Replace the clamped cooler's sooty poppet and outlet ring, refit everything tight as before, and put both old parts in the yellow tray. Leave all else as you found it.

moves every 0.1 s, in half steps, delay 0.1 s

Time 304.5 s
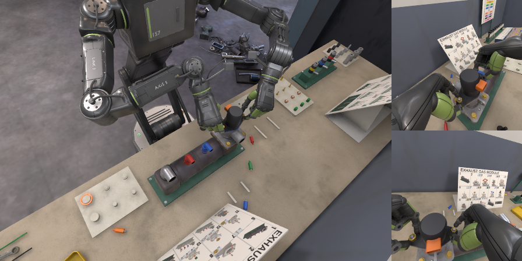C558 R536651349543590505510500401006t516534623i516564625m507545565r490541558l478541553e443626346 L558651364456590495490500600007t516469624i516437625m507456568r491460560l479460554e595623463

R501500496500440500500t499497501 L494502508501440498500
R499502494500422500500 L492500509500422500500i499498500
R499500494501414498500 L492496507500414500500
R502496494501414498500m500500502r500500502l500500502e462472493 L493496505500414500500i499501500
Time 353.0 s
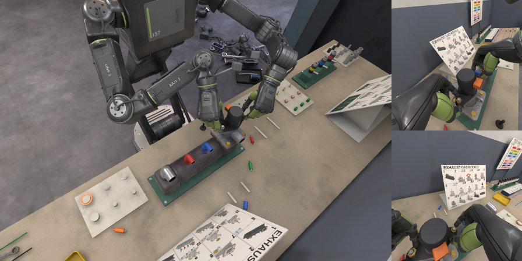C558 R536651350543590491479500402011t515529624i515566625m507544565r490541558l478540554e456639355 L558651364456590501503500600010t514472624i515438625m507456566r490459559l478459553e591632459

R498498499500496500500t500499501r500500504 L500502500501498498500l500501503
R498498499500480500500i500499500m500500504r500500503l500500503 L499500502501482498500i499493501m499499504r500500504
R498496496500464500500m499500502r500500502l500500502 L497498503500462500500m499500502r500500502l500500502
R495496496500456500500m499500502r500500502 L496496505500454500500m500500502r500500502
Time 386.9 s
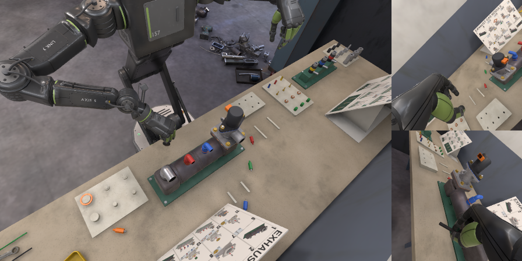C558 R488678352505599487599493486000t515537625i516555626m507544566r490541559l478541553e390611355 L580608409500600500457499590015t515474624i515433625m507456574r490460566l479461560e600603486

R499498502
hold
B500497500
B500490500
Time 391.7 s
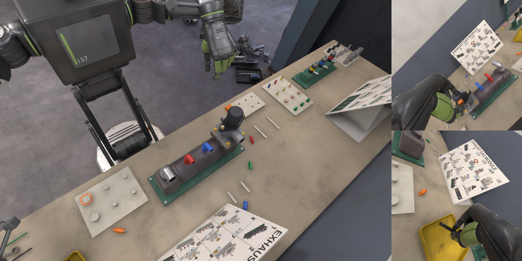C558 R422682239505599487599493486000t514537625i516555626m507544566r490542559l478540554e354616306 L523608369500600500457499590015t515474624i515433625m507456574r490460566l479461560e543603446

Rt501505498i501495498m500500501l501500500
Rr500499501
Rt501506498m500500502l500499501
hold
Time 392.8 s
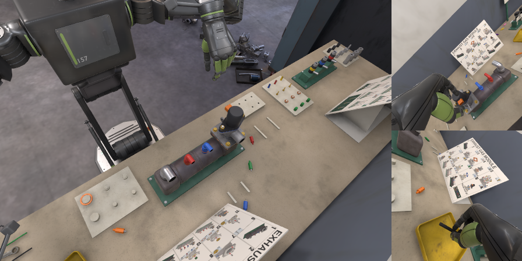C558 R422682238505599487599493486000t514537624i516555626m507544568r490541559l478540554e356617305 L523608369500600500457499590015t515474624i515433625m507456574r490460566l479461560e543603446

hold
R500512503
R502530501
R502542501
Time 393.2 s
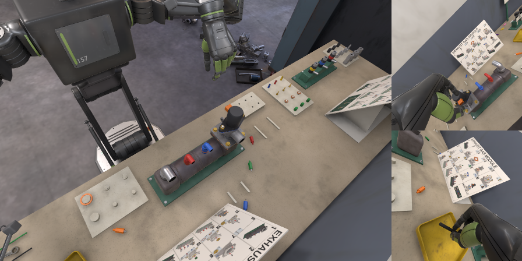C558 R422685238505599487599493486000t514537624i516555626m507544568r490541559l478540554e357618305 L523608369500600500457500590015t515474624i515433625m507456574r490460566l479461560e543603446

R502546501e526522500
R502538501
R502524501
R500518503
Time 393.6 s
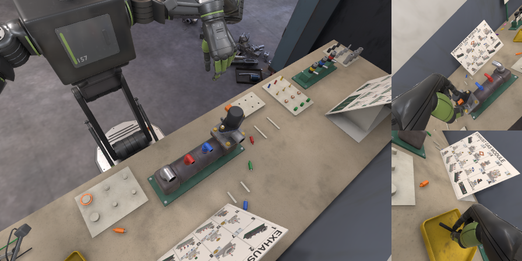C558 R423694238505599487599493486000t514537624i516555626m507544568r490541559l478540554e361622306 L523608369500600500457499590015t515474624i515433625m507456574r490460566l479461560e543603446

R499516504
R500514503
R499512502t501504499i500496499r500500501
R500506503t500501500i500499500r500500501
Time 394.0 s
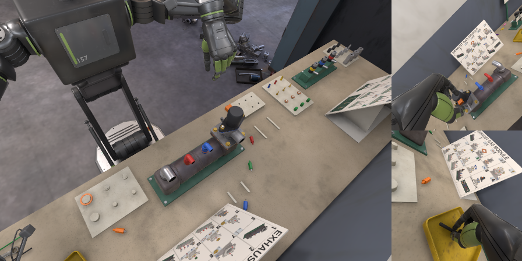C558 R423698238505599487599493486000t514537624i516555626m507544568r490541560l478540554e364626306 L523608369500600500457499590015t515474624i515433625m507456574r490460566l479461560e543603446

Rt500499500i500501500r500500499
Rt500497500i500503500r500500499
Rt500495500i499505500
Rt501490499i499510499m500500502r500500502l500500502
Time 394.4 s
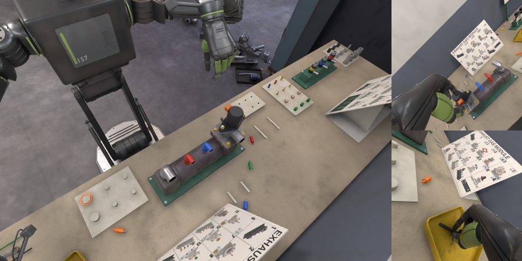C558 R423699238505599487599493486002t514534625i516558626m507544568r490541559l478540554e364626306 L523608369500600500457500590015t515474624i515433625m507456574r490460566l479461560e543603446

Rt501494500m500499504r500499505l500500503
Rm499500505
Rm499499503r500499503
Ri500500501m500500502r500500502l501500502
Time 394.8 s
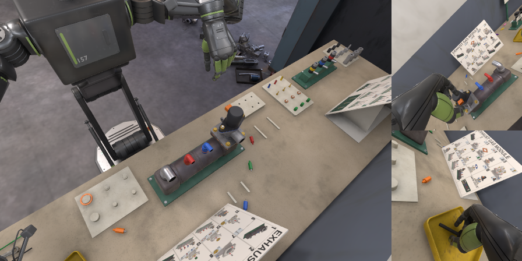C558 R423699238505599487599493486012t515527625i515566625m506543572r490540564l478540557e364626306 L523608369500600500457499590015t515474624i515433625m507456574r490460566l479461560e543603446

Rr500500502
Rm500501501
Rl500499501
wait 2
R499484502
R499470502
R499460504
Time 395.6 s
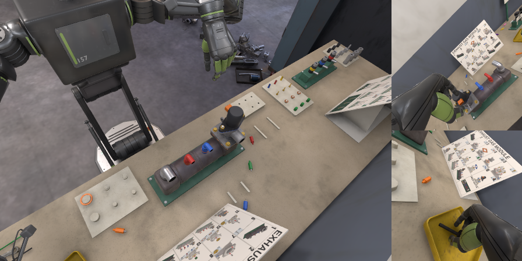C558 R423698238505599487599493486012t515528625i515566626m506544574r490540566l478539559e363625306 L523608369500600500457499590015t515474624i515433625m507456574r490460566l479461560e543603446

R497454503
R499440502
R499432502
R500426503e487460494
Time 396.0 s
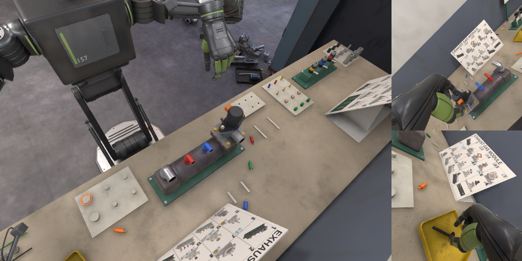C558 R423688238505599487599493486012t515528625i515566626m506544574r490540566l478539559e359620306 L523608369500600500457499590015t515474624i515433625m507456574r490460566l479461560e543603446

R499428504e489460494
R499442502
R500460503
R500478503
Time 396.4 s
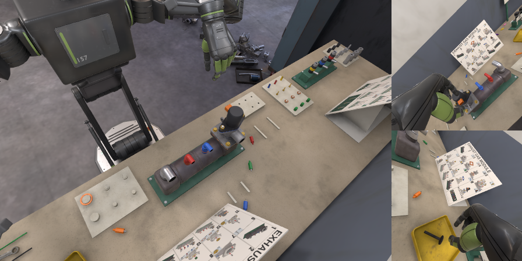C558 R423673238505599487599493486012t515528625i515566626m506544574r490540566l478539559e355612305 L523608369500600500457500590015t515474624i515433625m507456574r490460566l479461560e543603446

hold
hold
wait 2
Lt500501501i500498501
Lt500509502i500488502m499499511
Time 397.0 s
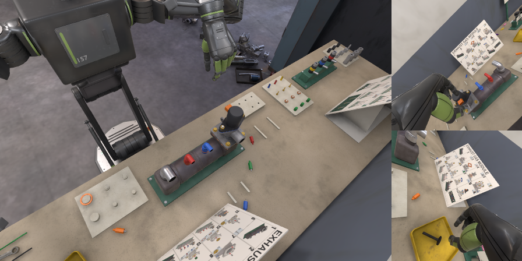C558 R423671238505599487599493486012t515528625i515566626m506544574r490540566l478539559e355611305 L523608369500600500457499590015t515474624i515432625m507456574r490460566l479461560e543603446

Lt500522502i504475502m498489532
Lt500531499i504472499m497458547
Lt500529497i507475497m499447538
Li506485497m502456517
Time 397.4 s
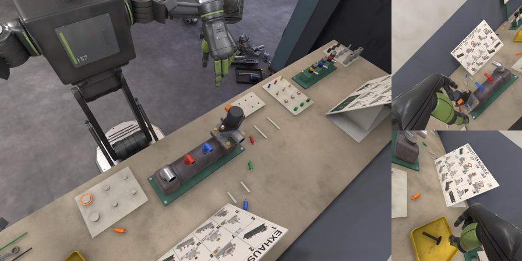C558 R423671238505599487599493486012t515528625i515566626m506544574r490540566l478539559e355611305 L523608369500600500457499590066t515500626i518405627m504432618r490460566l479461560e543603446

Lm502473502
hold
hold
hold
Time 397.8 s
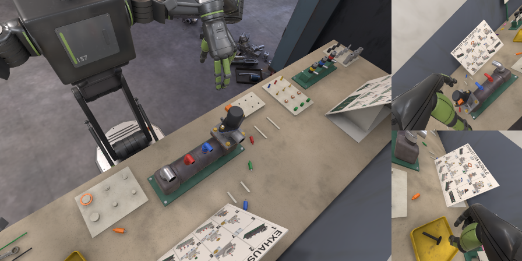C558 R423671238505599487599493486012t515528625i515566626m506544574r490540566l478539559e355611305 L523608369500600500457499590096t515512623i524394624m506395625r490460566l479461560e543603446

R500484513 L490502490500510500500t500493502i500501500m500501500
R501470524 L483508476500520500500t500489503i500503501m500504501r500500499l500500499
R501450540 L476512466500526500500t500495501i500506501m500505500r500500501l500501500
R503434554 L473514460500532500500t500497500i500507501m500505500
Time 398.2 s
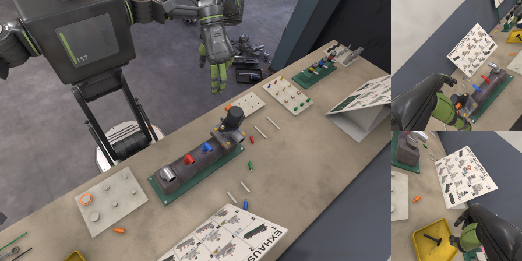C558 R423665242505599487599493486012t515528625i515566626m506544574r490540566l478539559e350608306 L520610364500600501469499595091t515504625i524398625m506398626r490460565l479461559e543604442

R507424565 L470514458498534499500i500505500m500504499
R509424572 L470514458498534499500i501500500m500501500l500499500
R512430577502500501500e466466516 L473514457499534502500t500494501i500502500m500503500r500499498l500499499
R516436582504504501500e473468514 L473516457499534502500t500499500i500501500m500502500r500500499
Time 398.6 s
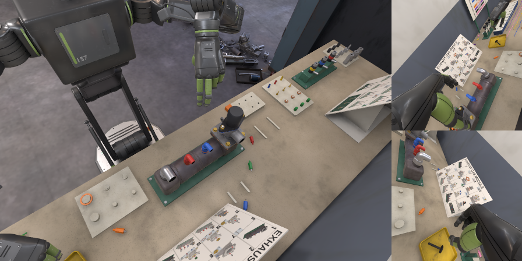C558 R426650257505599486599493486012t515528625i515566626m506544574r490540566l478539559e340601310 L514613354500600501494499600086t515503625i524402626m506401625r490460566l479461560e542607434

R519446588507516501500e476476514 L473516457500534500500t500495501i499504500m500504500r500500499
R521456592510526503500e484478510 L470514458500534500500t500499499i500504500m501505500r500500501l500500501
R525464593510528503500e496476505 L470514458498534499500m501505500
R529472595512530502500 L471516459497534500500t500499499i500504500m500505500
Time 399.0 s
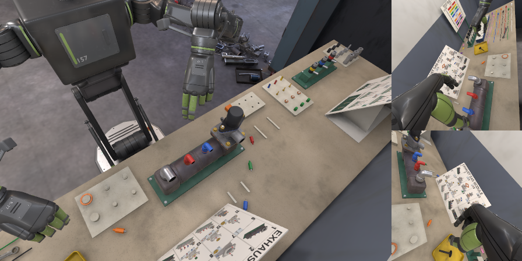C558 R430640277502600491595495470012t515528625i515566626m506544574r490540566l478539559e336595313 L507617344500600501521499598077t515499625i524407626m507407625r490460566l478461560e540610424

R528478592512528502500 L471516459499534502500t500497500i500504500m500504500
R526480583512524502500 L473514457500534500500t500495500i500501500r500500499l501500499
R519486562509518502500 L471514456500534500500i500503500m500503500r500501500l501500500
R511490540504512501500 L471514456498534499500t500496500i500501500r500500499l500500499
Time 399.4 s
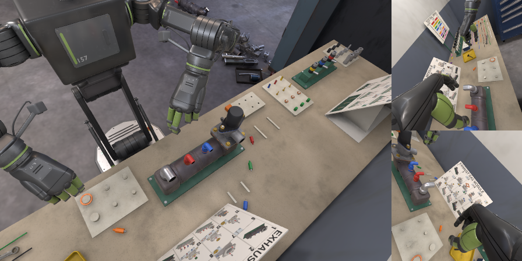C558 R436636294500600498588499453012t515528625i515566626m506544574r490540566l478539559e339592312 L501621334500600501546500589070t515495624i524410626m506411625r490460566l479461559e536612413

R505494519503506500500 L471516459498534499500t500497500i500503500m500504500r500500501l500501500
R501496508 L471516459500534500500t500498500i500500499m500501500
L473518463500534500500t500493500i500503500m500503500r500500499l500500499
L475520467498534499500t500496500i500505500m500505500r499500500l500499500
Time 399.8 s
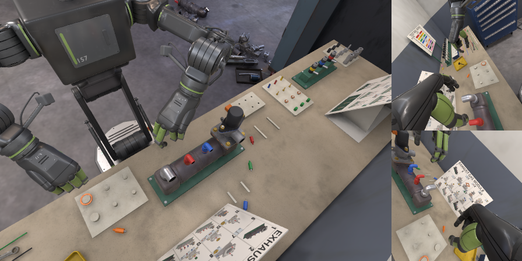C558 R437636296500600500587500451012t515528625i515566626m506544574r490540566l478539559e339591312 L495625324500600501567499574063t515491624i523413625m506414625r490460566l479461559e530613403

L480526471499534502500t500496500i500506500r499500500
L483532476499530502500i500501500m500501500r500500501l500500501
L485542480498518499500t500493500i500502500m500502500r500500499l500500499
L487554481t500498500i500502500r501500500l501500500
